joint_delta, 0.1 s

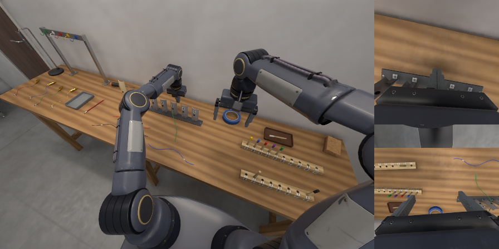R joints -30 29 5 80 -19 84 39, 445 -29 273, 0 0 -100, 0 100 0, 110. L joints 16 66 36 37 -54 76 -172, 704 291 76, 16 1 -99, 2 -100 0, 0. Torso joints 525. Camera 47 24 684, 61 19 -77, 30 -95 0

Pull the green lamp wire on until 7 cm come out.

L499501500496500502498530
